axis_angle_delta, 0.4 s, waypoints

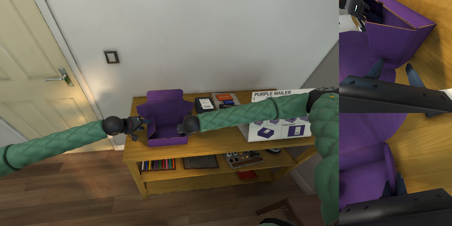R 654 -170 825, 52 -1 -85, -2 -100 0, 9. L 661 66 902, 50 -61 -61, 1 71 -71, 59. Camera 144 -9 1462, 73 -9 -68, -12 -99 0

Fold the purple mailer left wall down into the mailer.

right position: 0.0 -0.1 -0.4; rotation: 0.05 -1.00 -0.05 1.6; gripper: 0.7
left position: 0.7 -2.2 -2.6; rotation: 0.99 -0.12 0.06 19.3; gripper: 5.6
